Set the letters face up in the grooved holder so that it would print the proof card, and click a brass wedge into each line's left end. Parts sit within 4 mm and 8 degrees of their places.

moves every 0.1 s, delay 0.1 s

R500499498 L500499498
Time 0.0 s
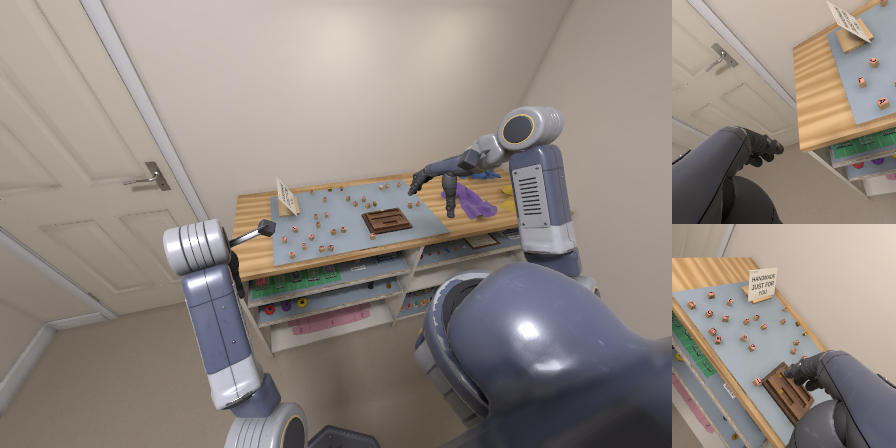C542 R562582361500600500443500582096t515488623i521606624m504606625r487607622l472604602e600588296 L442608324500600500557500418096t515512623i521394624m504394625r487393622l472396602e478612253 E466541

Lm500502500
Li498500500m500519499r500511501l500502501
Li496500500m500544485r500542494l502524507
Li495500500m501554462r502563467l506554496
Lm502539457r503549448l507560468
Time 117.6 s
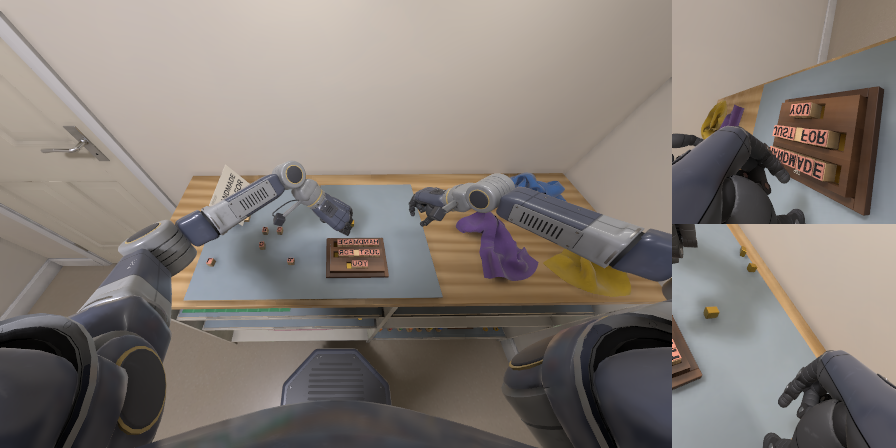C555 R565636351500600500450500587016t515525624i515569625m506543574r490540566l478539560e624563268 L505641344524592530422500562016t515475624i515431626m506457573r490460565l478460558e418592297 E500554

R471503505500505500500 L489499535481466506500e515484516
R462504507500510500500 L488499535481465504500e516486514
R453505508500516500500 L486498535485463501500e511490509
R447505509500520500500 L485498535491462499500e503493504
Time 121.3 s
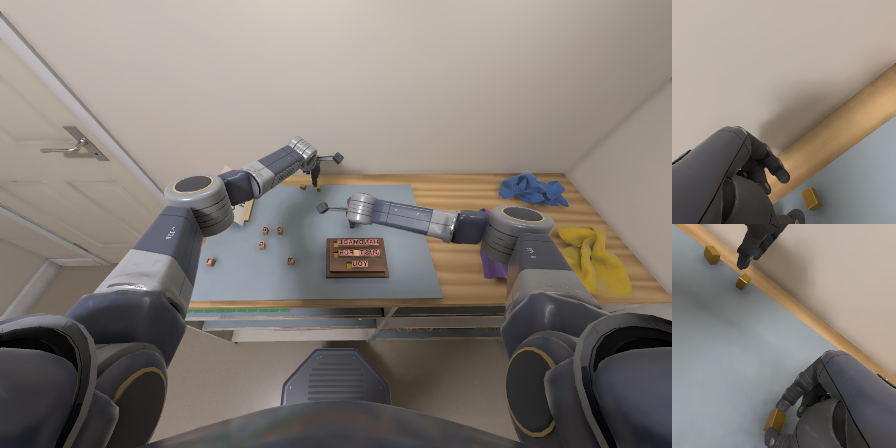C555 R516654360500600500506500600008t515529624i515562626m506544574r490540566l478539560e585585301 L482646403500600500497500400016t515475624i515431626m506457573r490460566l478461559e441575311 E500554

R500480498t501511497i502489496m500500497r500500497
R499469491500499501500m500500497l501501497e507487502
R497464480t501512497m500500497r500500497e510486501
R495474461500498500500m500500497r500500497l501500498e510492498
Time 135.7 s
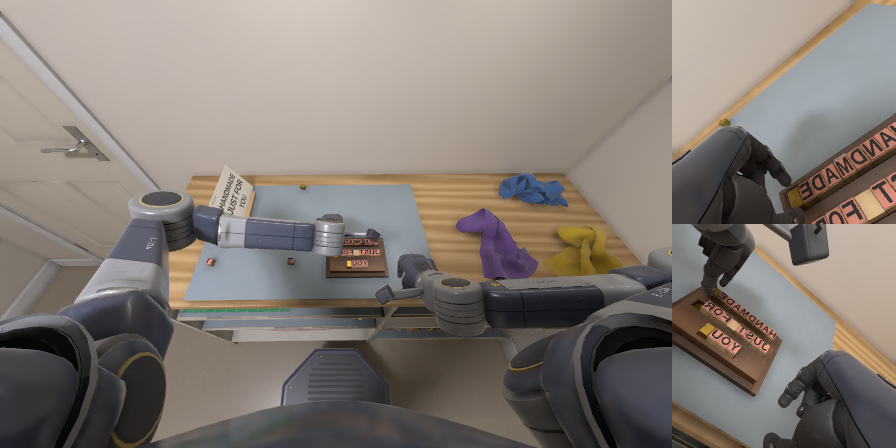C555 R544636299500600500499500600016t515525624i515569625m507544575r490540566l479539560e622569271 L502646338500600503501503400013t515474624i516435626m506456564r489457557l478458551e424579306 E500554

L495494499i500506500
L496497499t500497501i501506500
Lt500497500i501506500
Lt500496500i501506500
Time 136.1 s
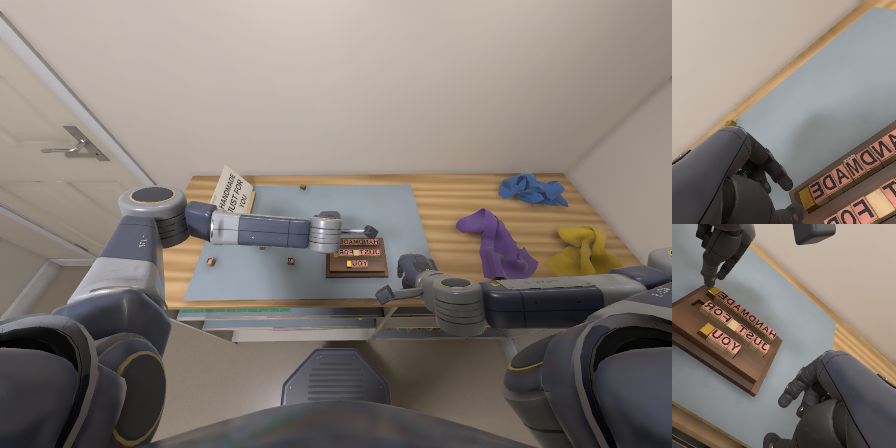C555 R544636299500600500499500600016t515525624i515569625m507544575r490540566l479539560e622569271 L500644338500600503501503400006t515469624i516441626m506456574r490459566l479461560e423577306 E500554

Lt500495500i501506500
Li500505499
L500501499t500495500
L503504498498500500500t500495500i500501500
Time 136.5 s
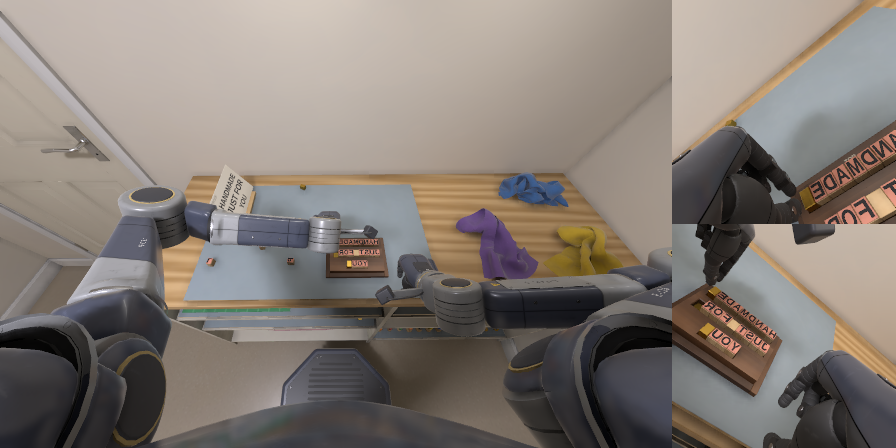C555 R544636299500600500499500600016t515525624i515569625m507544575r490540566l479539560e622569271 L500644338500600503501503400000t515465624i517447626m506456574r490459566l479461560e422577306 E500554

L505506498497500501500t500495500
L504507498t500497500
L502507499499500500500t500495498i501506498m500500499r500500499l500500499
L500506499t500495498i501506498m500500497r500500498l500500498
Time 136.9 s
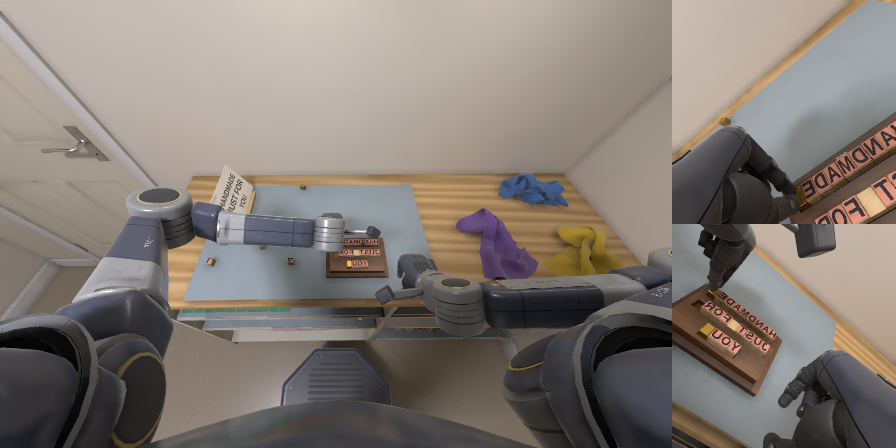C555 R544636299500600500499500600016t515525624i515569625m507544575r490540566l479539560e622569271 L501646337499600501501501400000t515461625i517448626m506456574r490459566l479461560e425578306 E500554

L499505499i500505499r500500497
L498507498m500500497l501499498
L497508498t500496499
L497510498
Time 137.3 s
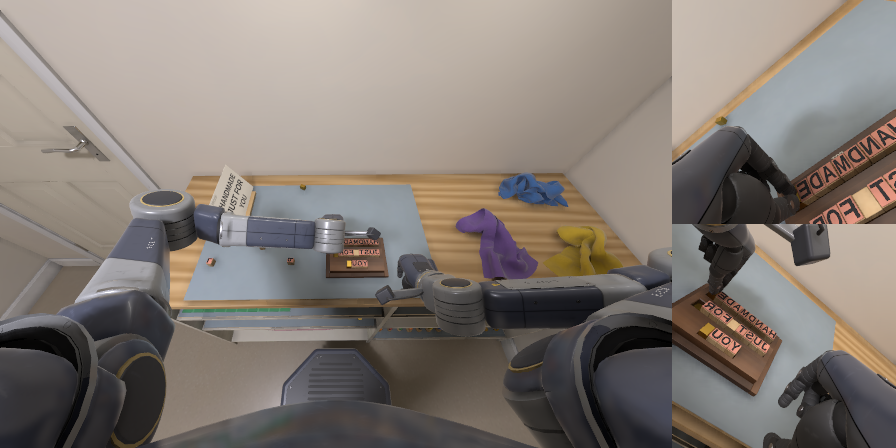C555 R544636299500600500499500600016t515525624i515569625m507544575r490540566l479539560e622569271 L502648338500600501501501400000t515460624i517450625m506456571r491459563l479461557e425580306 E500554

L497512498t500496499i500500501m500500501
L497513498m500500502r500500501l500500501
L497515497t500493499i500503499
L497516497
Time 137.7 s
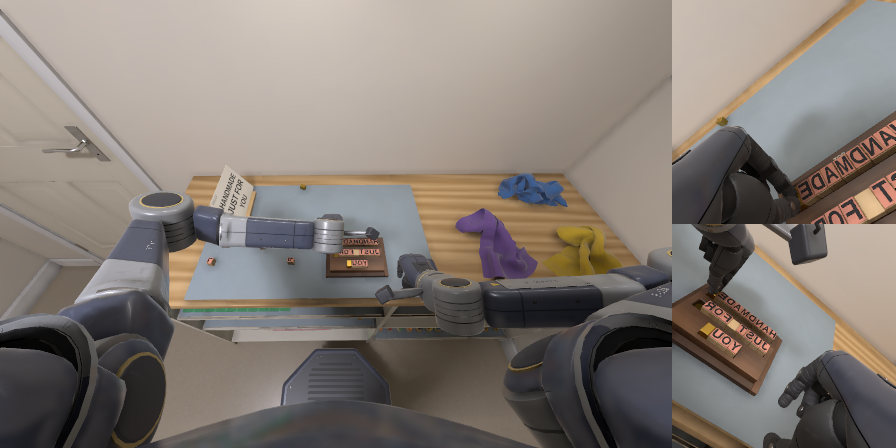C555 R544636299500600500499500600016t515525624i515569625m507544575r490540566l479539560e622569272 L502648339501600502501502400000t515463625i517451625m506456571r491459563l479460557e425580306 E500554

L497517496m500500499r499500499l500500499
L498517497e503503500
hold
L499515497
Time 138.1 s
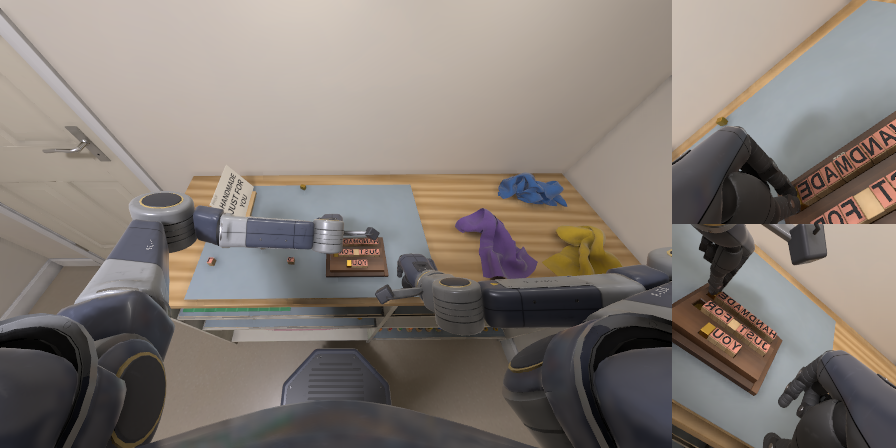C555 R544636300500600500499500600016t515525624i515569625m507544575r490540566l479539560e622569273 L502648339501600502501502400000t515462626i517452625m506456571r490459563l479460557e425580307 E500554

L500514497
L500511497
L499507497
L499504497t501496499i500498501r500500501
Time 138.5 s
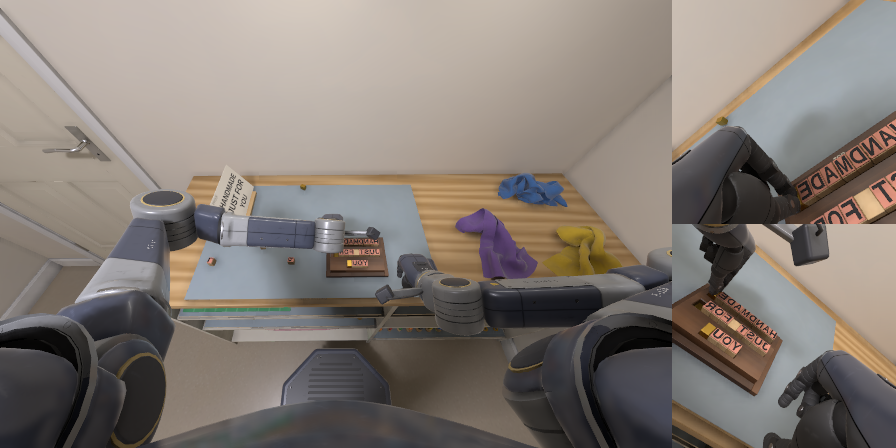C555 R545636300500600500499500600016t515525624i515569625m507544575r490540566l479539560e622569272 L502648339500600501501501400000t515462626i517452625m506456571r490459562l479460557e425580307 E500554

L499501497m500500501l500500501
L499497498t500501499i499494501m500500502r500500502
L500495498t500508499i498488501m500500503r500500502l500500502
Lt500511499i498482501r500500502
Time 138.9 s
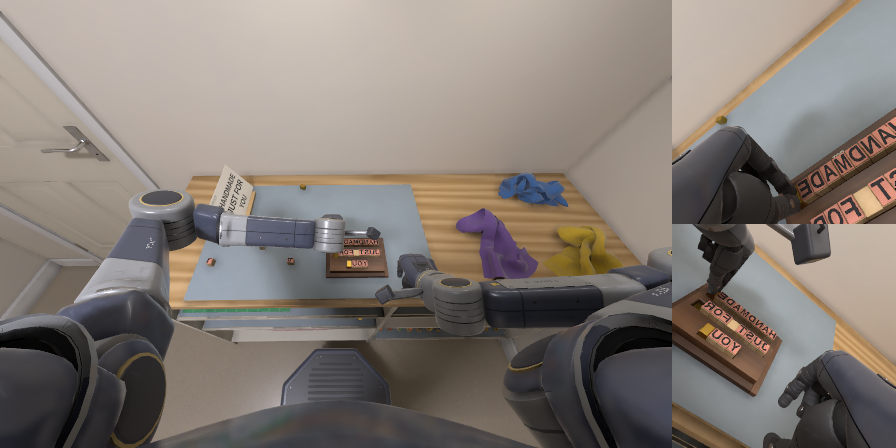C555 R544636299500600500499500600016t515525624i515569625m507544575r490540566l479539560e622569271 L502648338500600500501500400000t515461625i517449625m506456571r490459563l478460557e425579306 E500554

L499500498t500510500i499488499m500500502r500500502
L499505499t500506500l501500501
L499507499
L499506499
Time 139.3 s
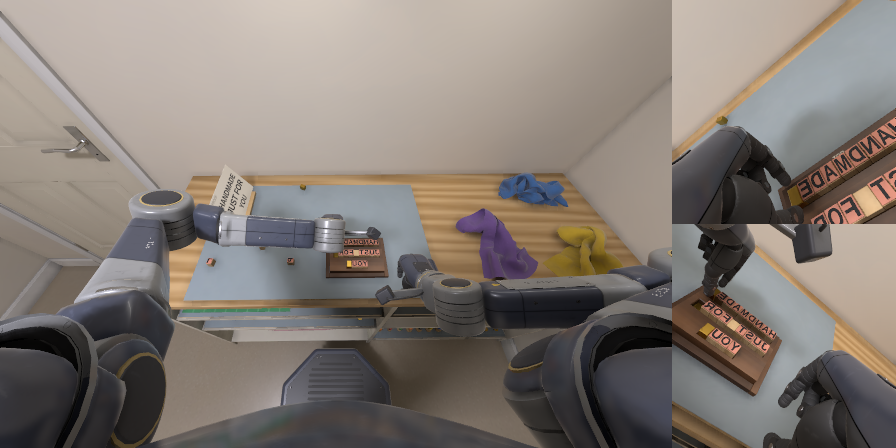C555 R544636299500600500499500600016t515525624i515569625m507544575r490540566l479539560e622569271 L502648337500600500501500400012t515472625i515434625m506456574r490460566l478460559e425580306 E500554

L499505500t500495500i500505500l500501500e501500501
L499504499t500495499i500503499m500500499r500500499
Lt500495499m500500497r500500498l500500498
Lt500498500i500502500m500500499r500500499l501500500
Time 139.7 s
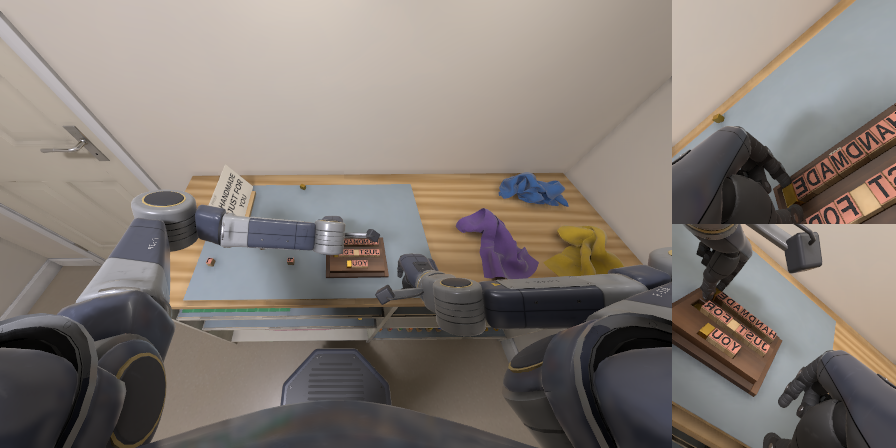C555 R544636299500600500499500600016t515525624i515569625m507544575r490540566l479539560e622568271 L502650337500600500501500400008t515470624i515437625m506456574r490460566l479461559e425580306 E500554

L500500499t500498500i500504500m500500499r500500499l501500499
Lm500500499r500500499l500500499
L499500499m500500498r500500498
L499498499l500499499
L499496499
